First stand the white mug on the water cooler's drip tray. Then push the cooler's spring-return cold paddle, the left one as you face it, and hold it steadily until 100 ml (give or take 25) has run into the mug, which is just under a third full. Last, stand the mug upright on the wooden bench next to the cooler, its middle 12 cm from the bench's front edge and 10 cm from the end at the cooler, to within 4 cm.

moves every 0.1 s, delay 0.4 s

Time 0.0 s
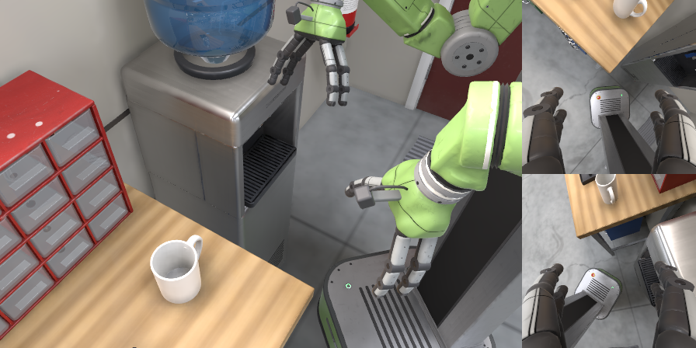C549 R520624412482587454430522569126t518426647i518574647m482574647r482426647e597609429 L540624329478596515484481597126t518574647i518426647m482426647r482574647e620598340

hold
R499501498504496502500t500506500i500494500m500494500r500506500 L493500498
R496504494511490506500t500512500i500489500m500489500r500511500 L481499495
R492507489519481509500t500511500i500489500m500489500r500511500 L470499491
R489509486526474511500t500506501i500495501m500495501r500505501 L463500489e465498490
R488511483530469511500t500515503i500476503m500476503r500524503 L464500489
R487511482533465511500t500499499i500498499m500498499r500502499 L472499492
R488512481534462509500t500498498 L484500495
R489511482534461506500t500496498i500502498m500502498r500498498 L494499498
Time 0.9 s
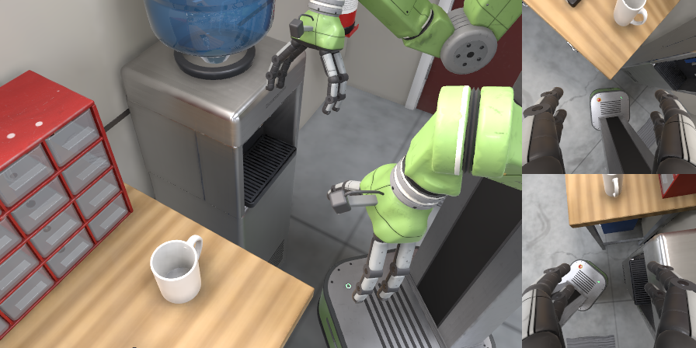C549 R518627410481593468417502556109t518438647i518563647m482563647r482437647e595610431 L531624327478596515484481597126t518574647i518426647m482426647r482574647e613598338

R489512482533460504500t500500499i500505499m500505499r500495499
R489512483533460502500
R489512483533460500500
R489512483534460498500
R490513484534461497500
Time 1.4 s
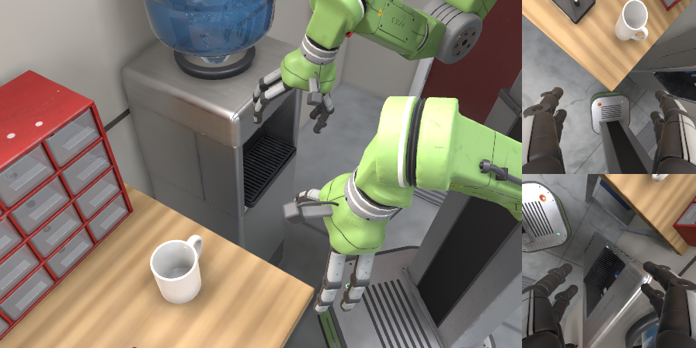C549 R511633401472595512405474484100t518440647i518556647m482556647r482444647e587606434 L521624324478596515484481597126t518574647i518426647m482426647r482574647e601597334

R490513485534461496500
R490513486534461495500
R491512486534462495500
R491513487534462495500
R490513487535462494500
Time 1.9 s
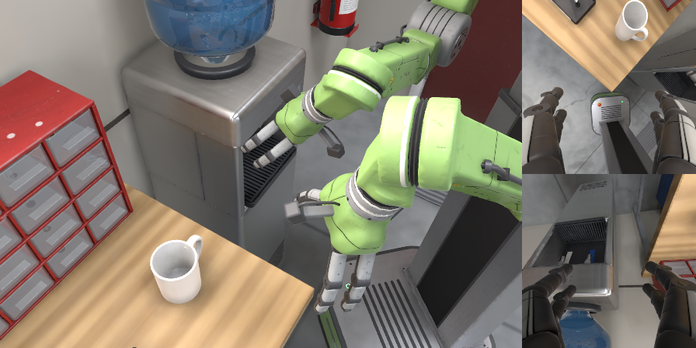C549 R504640393454579541444510418104t518440646i518560647m482560647r482440647e580604428 L521625323478596515484481597126t518574647i518426647m482426647r482574647e601597334

R490513488536463495500
R491512488536463495500
R491513488537463496500
R490513489537463497500
R490513490537464498500
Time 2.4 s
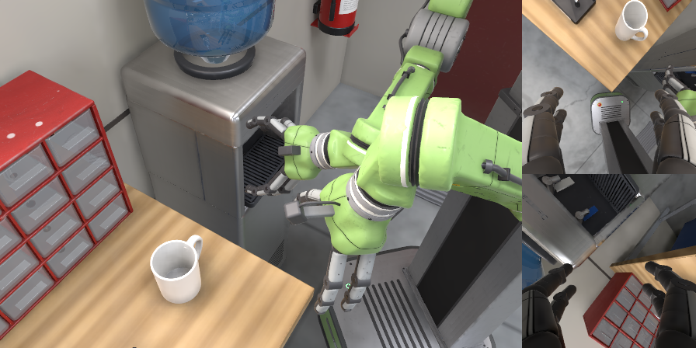C549 R498646386429555544507567426104t518440646i518560647m482560647r482440647e579606425 L521624323478596515484481597126t518574647i518426647m482426647r482574647e601597334

R490512490537464499500
R490513491537463501500
R489512491537463502500
R489512491536462504500
R488511490535462506500
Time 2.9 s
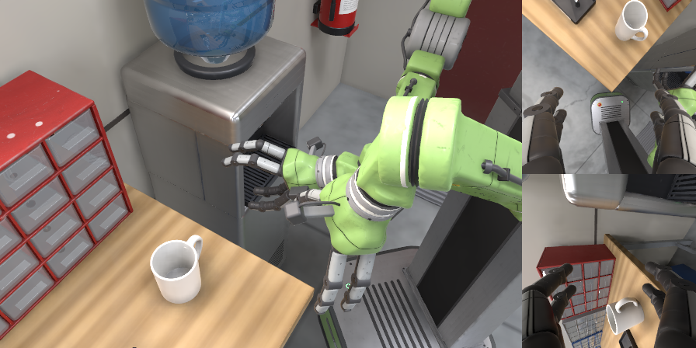C549 R491652378409536521537593502104t518440646i518560647m482560647r482440647e582608430 L521624323478596515484481597126t518574647i518426647m482426647r482574647e601597334

R488511491534462508500
R487510490533461511500
R488511491530462512500
R489511492526464511500
R489510494523467511500e496523491
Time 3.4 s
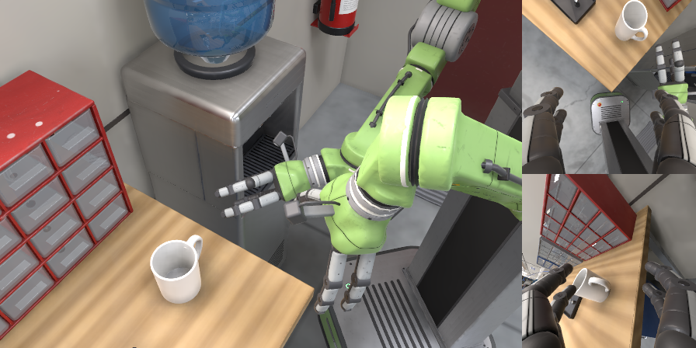C549 R485658370407529479503566575104t518440646i518560647m482560647r482440647e587608438 L521624324478596515484481597126t518574647i518426647m482426647r482574647e601597334

R489507495519470511500e495510493 Le502497500
R490504495515473511500
R492502496510479508500
R495502498506487505500
R499500499503494503500
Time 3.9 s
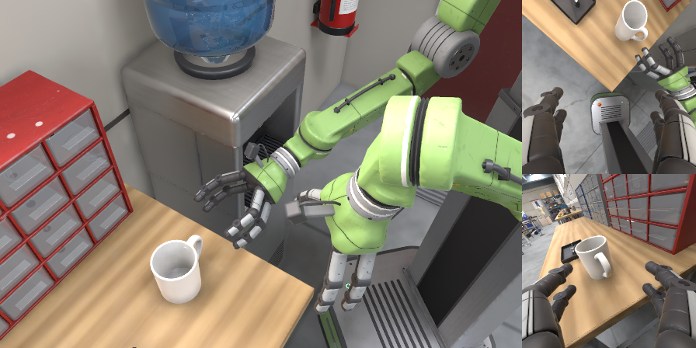C549 R480664364428532438441518579104t518440646i518560647m482560647r482440647e589615435 L521625324478596515484481597126t518574647i518426647m482426647r482574647e601597334

hold
L502499500
hold
hold
hold
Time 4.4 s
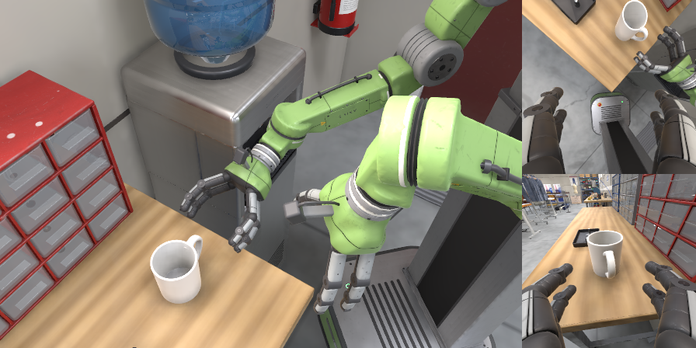C549 R477666361442534425421500561104t518440646i518560647m482560647r482440647e582617431 L521624324478596515484481597126t518574647i518426647m482426647r482574647e602596334

R495503492
R489506482
R484508472
R480508467501500499500t500505500i500498500m500498500r500502500
R478506467t500508500i500495500m500496500r500504500
R479504470t500506500m500496500r500504500
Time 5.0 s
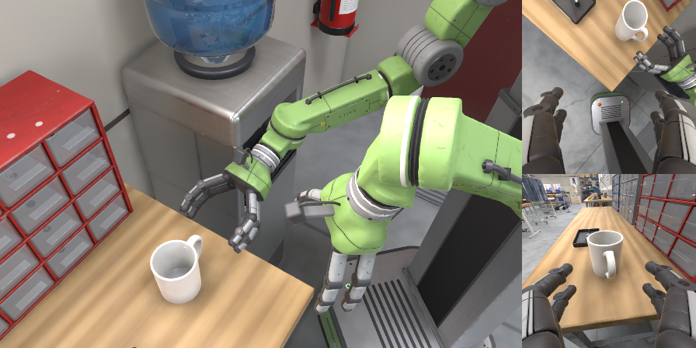C549 R476666360442534426421500561104t518440646i518560647m482560647r482440647e580617431 L521624324478596515484481597126t518574647i518426647m482426647r482574647e602596334

R484502478500500500500t500502500i500495500m500495500r500505500
R488501485i500495500m500495500r500505500
R494500492m500495500r500505500
Rt500501500i500497500
Rt500499500
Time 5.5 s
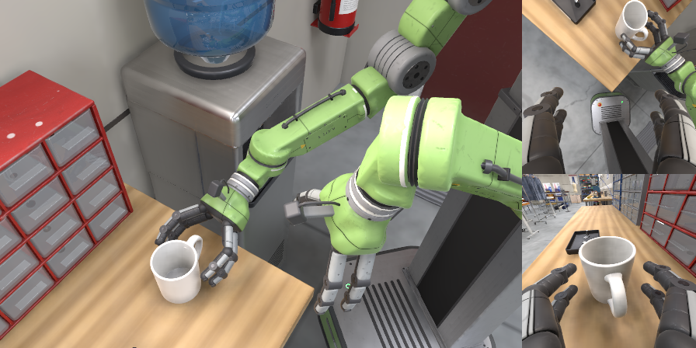C549 R466670344443534426421500561094t518447646i518557647m482557647r482443647e565616422 L521624323478596515484481597126t518574647i518426647m482426647r482574647e602596334

R501499501t500507501i500488500m500489500r500511500
Rt500501500i500499500m500499500r500501500
Rt500505500i500493500m500493500r500507500
Rt500498500i500505500m500505500r500495500
Rt500499500
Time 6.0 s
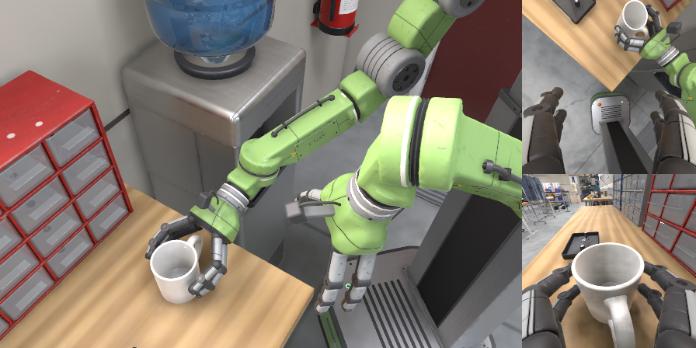C549 R462670340443534426421500561089t518447646i518552647m482552647r482448647e560615419 L521624323478596515484481597126t518574647i518426647m482426647r482574647e602596334

R501499501
hold
R501498501
hold
hold
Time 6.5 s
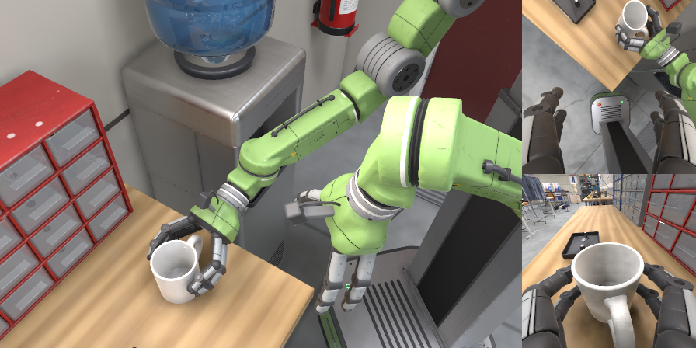C549 R462670340443535426421500561083t518449647i518549647m482549647r482451647e560615419 L521624323478596515484481597126t518574647i518426647m482426647r482574647e602596334

hold
Rt500508500i500495500m500495500r500505500
Rt500513500i500489500m500489500r500511500
Rt500513500i500488500m500488500r500512500
Rt500497500i500499500m500499500r500501500
Rt500510499i500481498m500479498r500519498
Rt500526495i500460490m500459490r500540490
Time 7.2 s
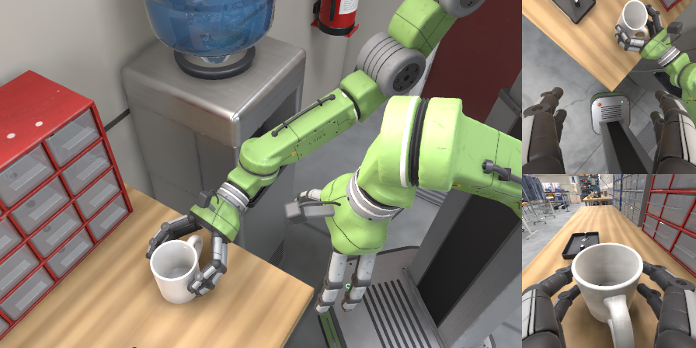C549 R462670340443535426421500561084t518450647i518550647m482550647r482450647e560615419 L521624323478596515484481597126t518574647i518426647m482426647r482574647e602596334

Rt500538489i500447480m500446480r500554480
hold
R504495501i500449481
R508486501500501500500m500447480r500552481
R515482509500505500500t500534491r500551482
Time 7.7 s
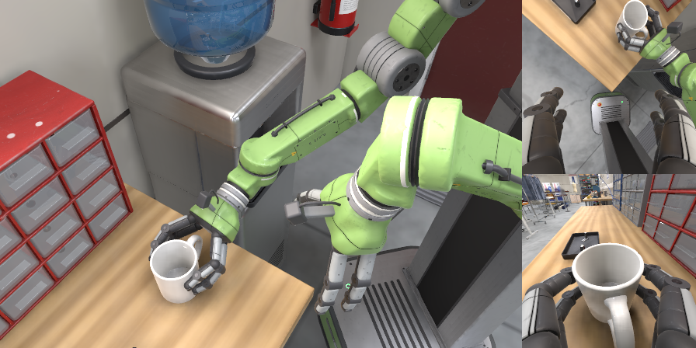C549 R462670340443535426421500561069t518457647i518542647m482543647r482456647e560615419 L521624323478596515484481597126t518574647i518426647m482426647r482574647e602596334

R524486524500510501500
R532494537500514501500t500533491i500449481m500448481
R535497543499517501500
R535500545499518500500i500450482r500550483
R535501545499518501500
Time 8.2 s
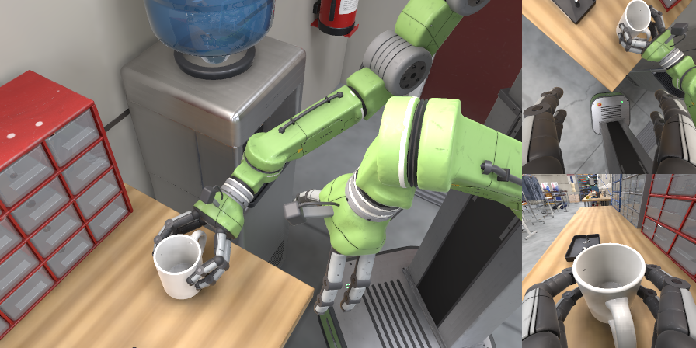C549 R465666341441535428423500564067t519459646i518542647m482543647r482458646e565615422 L521624323478596515484481597126t518574647i518426647m482426647r482574647e602596334

R534501544499518501500
R534502544500518501500
R534504545500519501500
R534508546500519501500e513482521 Le500501500
R533513545500519500500
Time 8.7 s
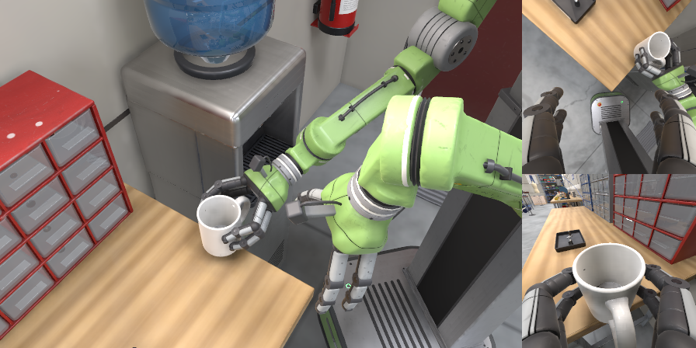C549 R482665364422535448444500583067t519459646i518542647m482543647r482458646e588609435 L521624324478596515484481597126t518574647i518426647m482426647r482574647e602596334

R531519543500519500500
R528528542501520500500
R524534539501520500500
R522538537501519500500
R521540536500519500500
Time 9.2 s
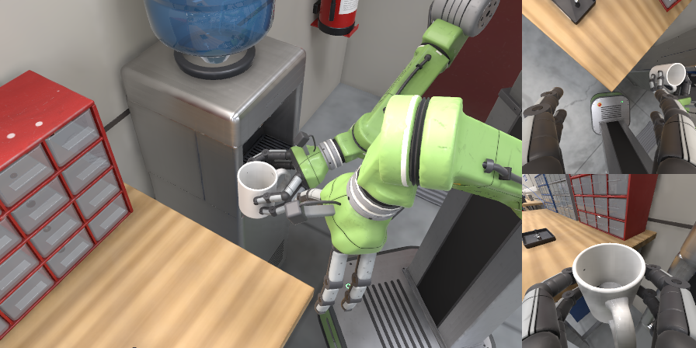C549 R499668388409534475474500596067t519459646i518542647m482543647r482458646e597598446 L521624324478596515484481597126t518574647i518426647m482426647r482574647e602596334

R520538535500517500500
R516533534501513499500
R512525531501508499500
R507516525501505499500
R504508515
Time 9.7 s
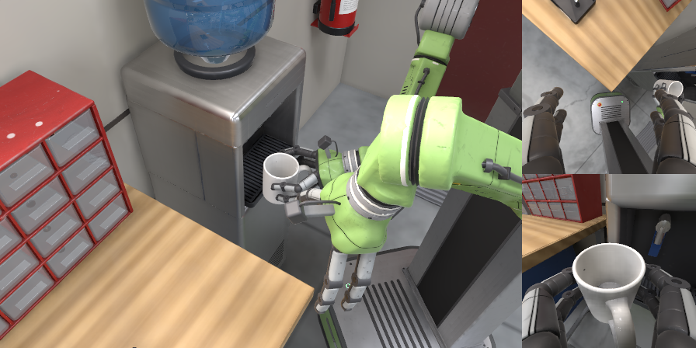C549 R511685409406534506507501600067t519459646i518542647m482543647r482458646e590603447 L521624324478596515484481597126t518574647i518426647m482426647r482574647e602597334

R502503507
hold
R501500500
hold
hold
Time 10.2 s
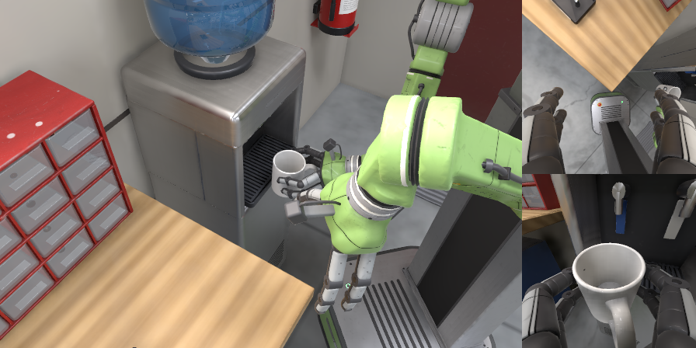C549 R516697423408534519521500598067t519459646i518542647m482543647r482458646e589608445 L521624324478596515484481597126t518574647i518426647m482426647r482574647e602597334

hold
R490500504
R478500508499500499500
R469501513
R465501514
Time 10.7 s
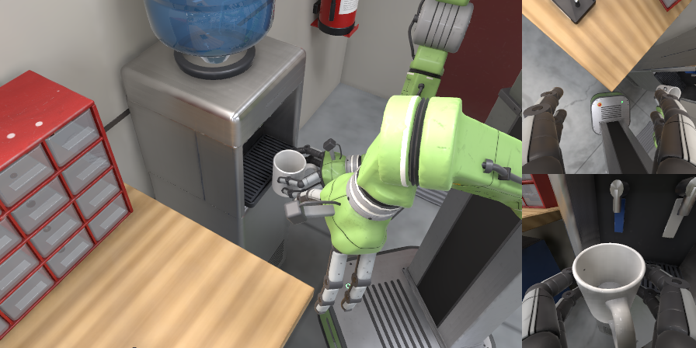C549 R516697424408534520521500598067t519459646i518542647m482543647r482458646e589608445 L521624324478596515484481597126t518574647i518426647m482426647r482574647e602597334

R466502515500500499500
R470501513500500498500
R479504510
R489507506t500526495i500459488m500457488r500541489
R496505502t500510499i500483498m500483498r500517498
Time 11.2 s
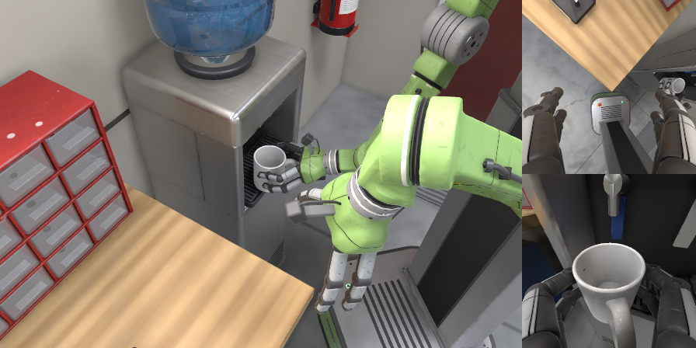C549 R502698429408535519521500598067t519459646i518542647m482543647r482458646e593610439 L521624324478596515484481597126t518574647i518426647m482426647r482574647e602596334

Rt500499500i500500501m500500501r500500501
Rt500499500i500501500m500501500r500499500
Rt500499500i500501500m500501500r500499500
Rt500499500i500501500m500501500r500499500
Rt500495500i500504500m500504500r500496500
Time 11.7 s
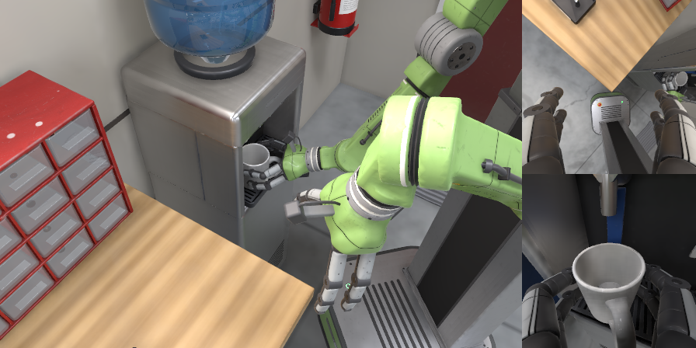C549 R494701432409536519521500598068t519458646i518543647m482544647r482457646e590613434 L521624324478596515484481597126t518574647i518426647m482426647r482574647e602596334

Rt500492500i500507500m500507500r500493500
Rt500494500i500505499m500505499r500495500
Rt500498500m500501499r500498500
hold
hold
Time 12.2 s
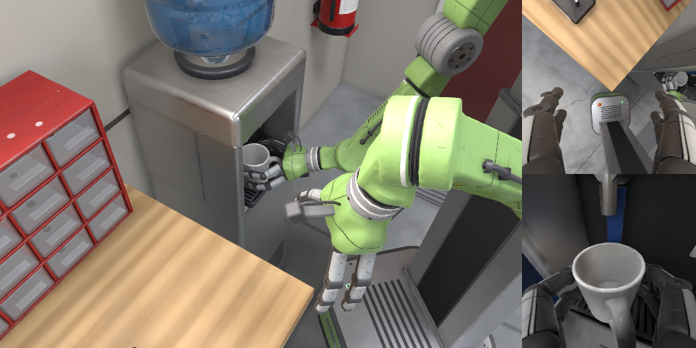C549 R494701432409537519521500598077t519454646i518546647m482548647r482453647e590613434 L521624324478596515484481597126t518574647i518426647m482426647r482574647e602597334

hold
hold
R501500500
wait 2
R500500500
hold
R501499500t500499500i500501500m500501500r500499500
R507495498t500493500i500507500m500507500r500493500
R515489497t500488500i500512500m500512500r500488500
R524480495t500489500m500511500r500489500
R528473494500499501500i500507500m500507500
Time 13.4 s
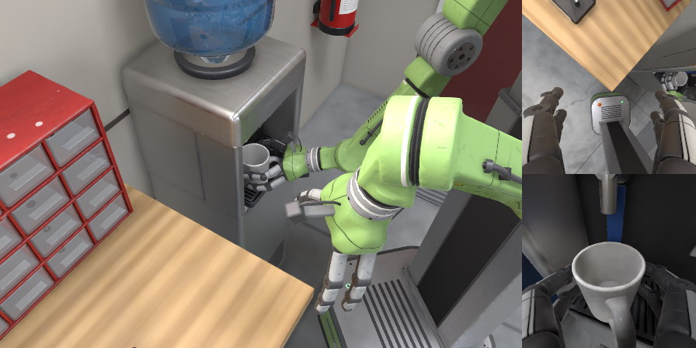C549 R494701432409537519521500598085t519450646i518550646m482550646r482450646e590613434 L521624324478596515484481597126t518574647i518426647m482426647r482574647e602597334

R520480496
R508491499e509497510
Rt500502500i500498500m500498500r500502500e505503505
R502494498497498504500t500496500i500503500m500504500r500496500
R504485496493496509500t500490500i500509500m500509500r500490500
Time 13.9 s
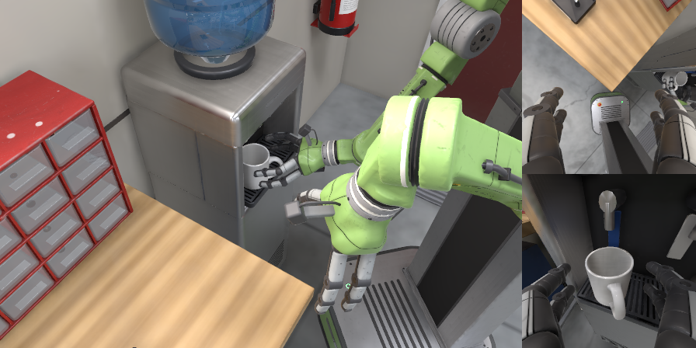C549 R504693430409537519520500598109t519438646i518562646m482562646r482438647e598607440 L521624324478596515484481597126t518574647i518426647m482426647r482574647e602596334

R505482496491494512500t500490501i500512500m500512500r500488500
R502484497490493514500t500493500
R500486496489492514500m500503500
R499488495490492514500
R499488495490493514500
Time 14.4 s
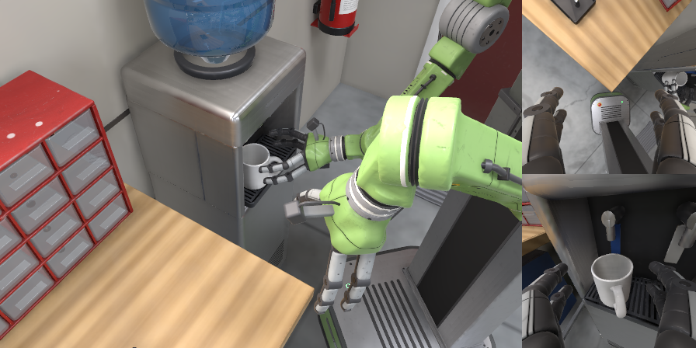C549 R506688429406530513516508598122t519431646i518569646m482569646r482431647e603607444 L521624324478596515484481597126t518574647i518426647m482426647r482574647e601597334

R498488495490492514500
R498488495490492513500
R498489495490492513500
R498488495489492514500
R498488495489492514500
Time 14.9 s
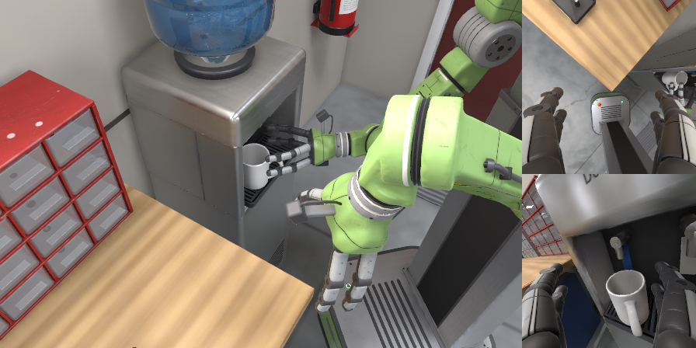C549 R505680427400507497499528596126t519426646i518574646m482574646r482426647e610611438 L521624324478596515484481597126t518574647i518426647m482426647r482574647e601597334

R492490495491492513500
R484494495492493511500
R479498496494496508500
R479502497
R486502498
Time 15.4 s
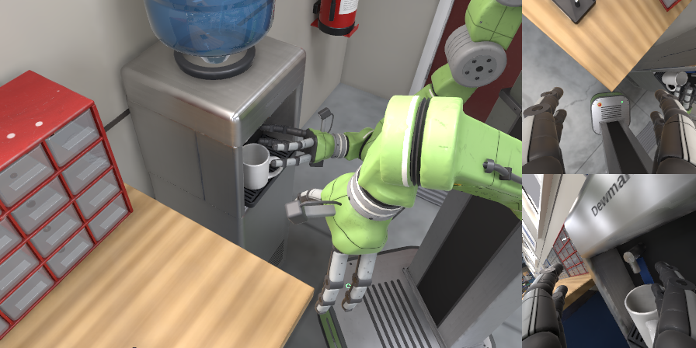C549 R504673424403482485478543588126t519426646i518574646m482574646r482426647e603616430 L521624323478596515484481597126t518574647i518426647m482426647r482574647e601597334

hold
R500500500
hold
hold
hold
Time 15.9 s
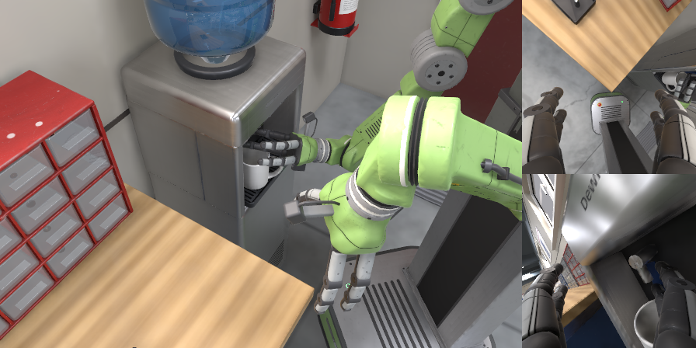C549 R495673422406472482470547583126t519426646i518574646m482574646r482426647e587620431 L521624324478596515484481597126t518574647i518426647m482426647r482574647e601597334

R496499503
R491499506500499500500
R489499508
R491500507
R495500504
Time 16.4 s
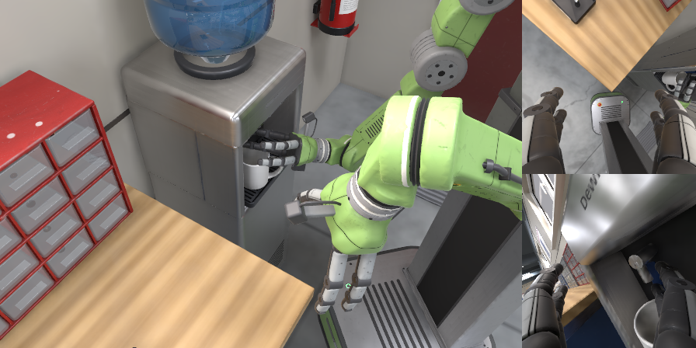C549 R495673422406472482470547583126t519426646i518574646m482574646r482426647e586620431 L521624324478596515484481597126t518574647i518426647m482426647r482574647e601597334

Rm500501500
hold
hold
Rm500502499
hold
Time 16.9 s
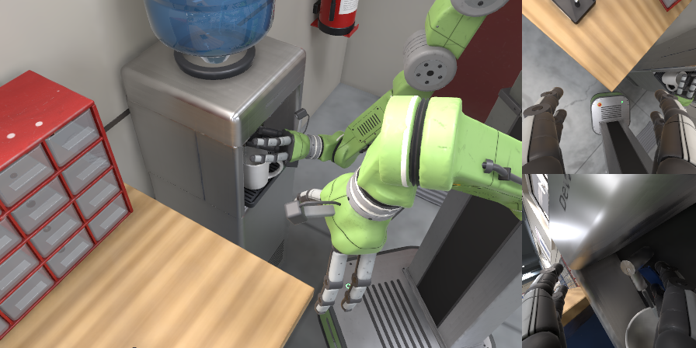C549 R491673425406473481470547583126t519426646i518574646m482573647r482426647e582620432 L521624324478596515484481597126t518574647i518426647m482426647r482574647e601597334

Rm500503499
hold
hold
hold
Rm500504498
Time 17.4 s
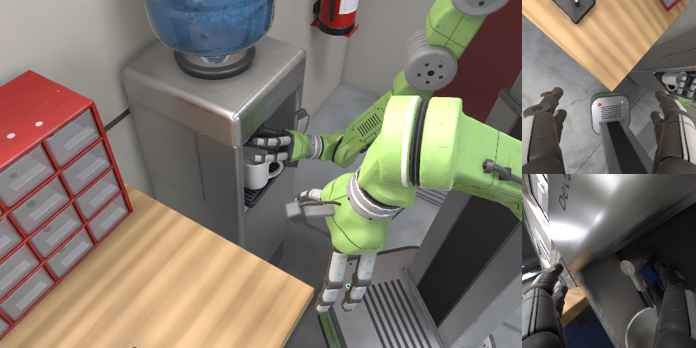C549 R491673425406473481470547583126t519426646i518574646m482573647r482426647e582620432 L521624323478596515484481597126t518574647i518426647m482426647r482574647e601597334

hold
hold
hold
hold
Rm500504499
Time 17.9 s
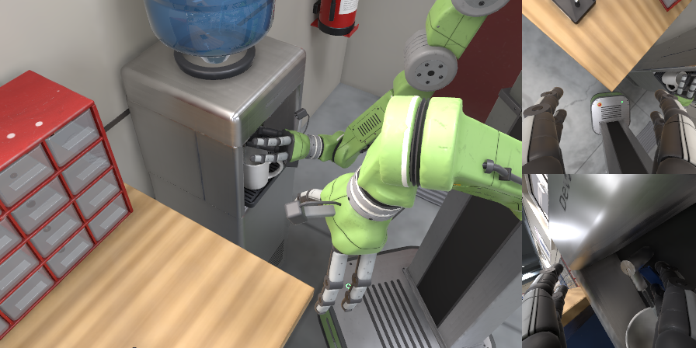C549 R491673425406473481470547583126t519426646i518574646m482573647r482426647e582620432 L521624323478596515484481597126t518574647i518426647m482426647r482574647e601597334

hold
hold
hold
hold
hold
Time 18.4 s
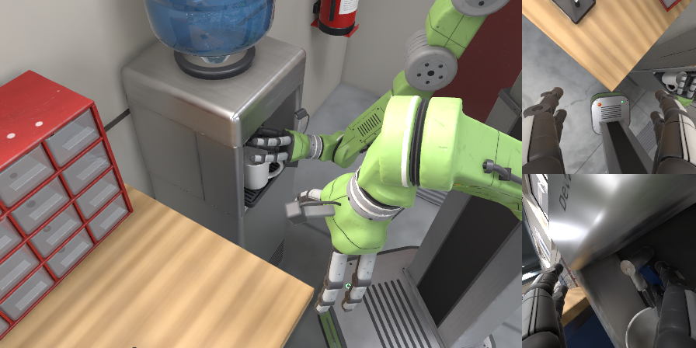C549 R491673425406473481470547583126t519426646i518574646m482574647r482426647e582620432 L521624323478596515484481597126t518574647i518426647m482426647r482574647e601597334

hold
hold
Rm500504498
hold
hold
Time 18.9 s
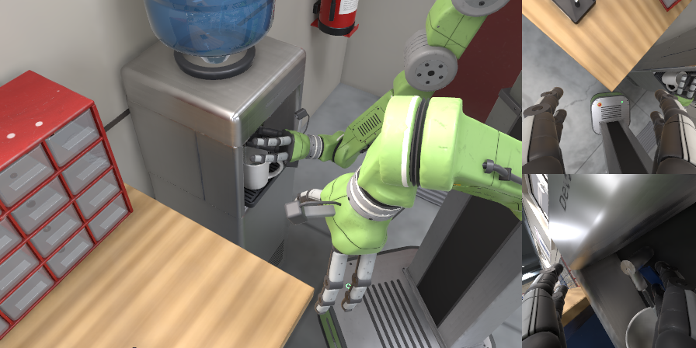C549 R491673425406473481470547583126t519426646i518574646m482574647r482426647e582620432 L521624323478596515484481597126t518574647i518426647m482426647r482574647e601597334

hold
Rm500503498
hold
R501499500
R506499497
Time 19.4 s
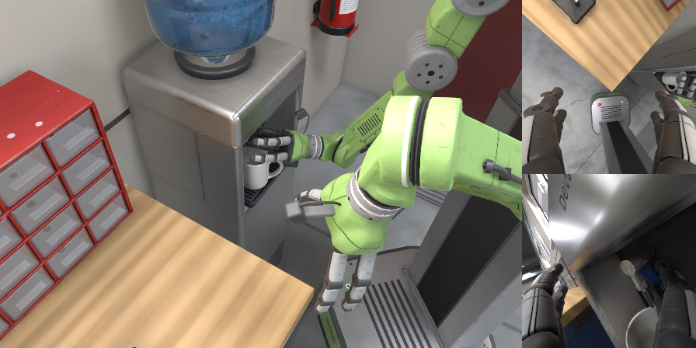C549 R491673425406473481470547583126t519426646i518574646m482574647r482426647e582620432 L521624323478596515484481597126t518574647i518426647m482426647r482574647e601597334

R512499493
R512499493m500501500
R509499495
R505499497m500499501
Rm500497501
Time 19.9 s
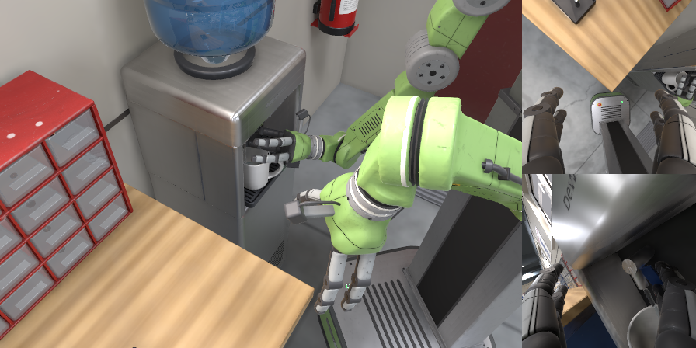C549 R492673424406473481470547583126t519426646i518574646m482576645r482426647e583620431 L521624324478596515484481597126t518574647i518426647m482426647r482574647e601597334

hold
Rm500498501
R503499501t500503500i500496500m500496500r500503500
R513497503t500509500i500491500m500491500r500509500
R525496506501501499500t500512500i500487500m500487500r500512500
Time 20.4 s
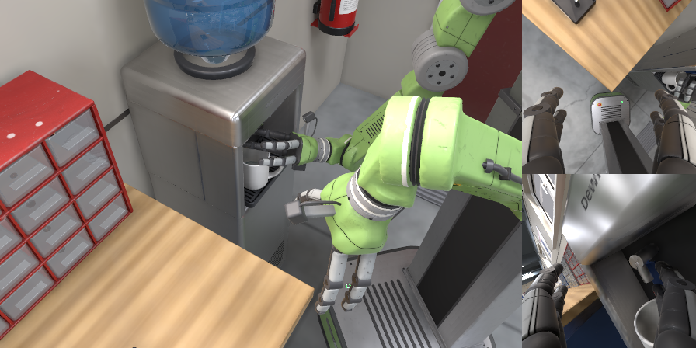C549 R496673422406472481470547583126t519426646i518574646m482575646r482426647e587620431 L521624324478596515484481597126t518574647i518426647m482426647r482574647e601597334

R529500509504503496500i500492500m500493500r500508500
R526505510507505492500t500508502i500486503m500486503r500513503
R515510509509507488500t500496500i500498500m500498500r500501500
R505514508511508487500t500498500r500501499
R499516507512508487500t500500499
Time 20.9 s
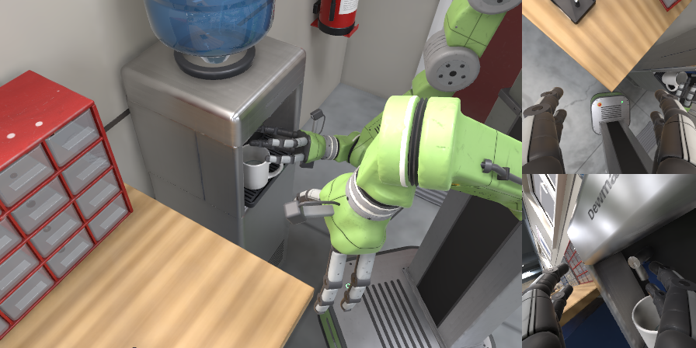C549 R502672424405474482471546584111t519437647i518563647m482563647r482436647e592619430 L521624324478596515484481597126t518574647i518426647m482426647r482574647e601597334

R498516507512509486500t500509501i500489501m500488501r500510501
R499516507511509486500t500523501i500467500m500467500r500532500
R500516507511509486500t500500499i500502500m500502500r500498500
R499516507511509485500
R498517506511509485500i500520498r500481498
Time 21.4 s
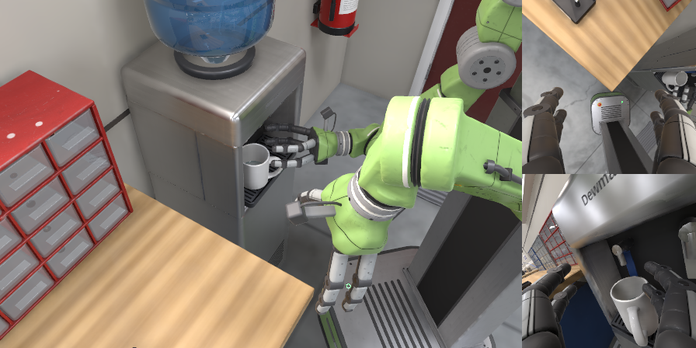C549 R506679429400497491491533594105t519439647i518560647m482560647r482441647e606615426 L521624323478596515484481597126t518574647i518426647m482426647r482574647e601597334

R498518506511508485500m500509498
R497519505511508486500t500503500i500500499m500500499r500500499
R487523500508506489500t500509501i500496500m500497500r500504500
R477527495505504493500t500508500i500495500m500496500r500505500
R473522497503503496500i500495500m500495500r500505500
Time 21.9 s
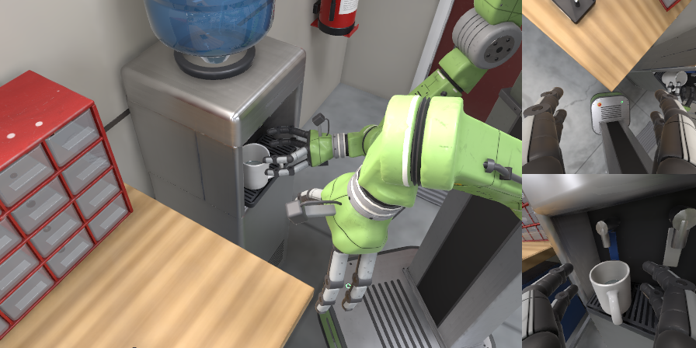C549 R506688432403522508511513599102t519441646i518558647m482558647r482442647e609611438 L521624324478596515484481597126t518574647i518426647m482426647r482574647e601597334

R478514501t499500500i500495500r500505500
R488506503t500499500m500496500
Rt499500500
Rt500504500i500489500m500489500r500510500
R501499500t500499500i500499500m500499500r500501500
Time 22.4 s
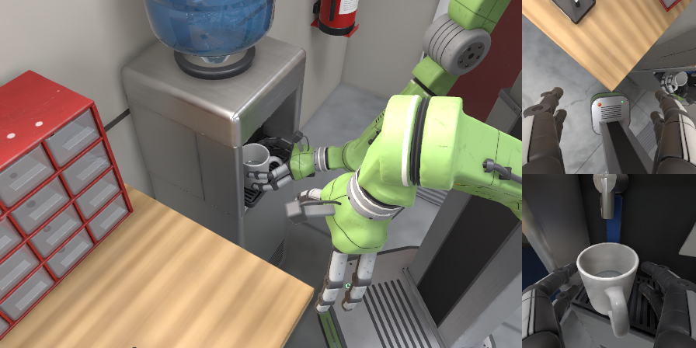C549 R497700432408533519520500598089t519449646i518554647m482554647r482446647e595614437 L521624324478596515484481597126t518574647i518426647m482426647r482574647e601597334

Rt500505500i500493500m500492500r500508500
Rt500499500i500505500m500504500r500496500
Rt500501500i500497500m500498500r500502500
Rt500505500i500495500m500495500r500500499
Rt500512500i500490500m500490500r500500499
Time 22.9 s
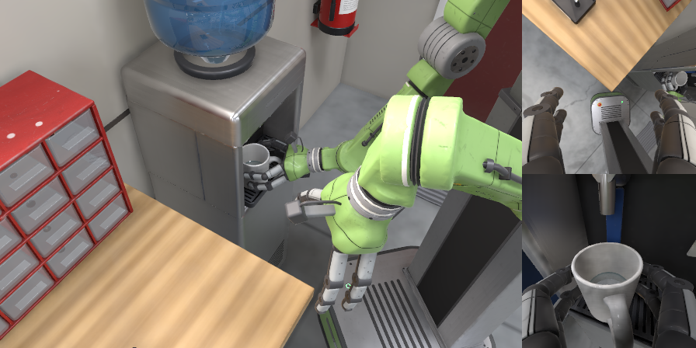C549 R495701433408534519520500598082t518449647i518547647m482548647r482453647e592615435 L521624324478596515484481597126t518574647i518426647m482426647r482574647e601597334

Rt500505500i500494500m500494500r500507500
Rt500515498i500477496m500476496r500526497
Rt500530493i500457487m500456487r500546488
R502499499t500539489i500447479m500446479r500555480
R507495497m500446479
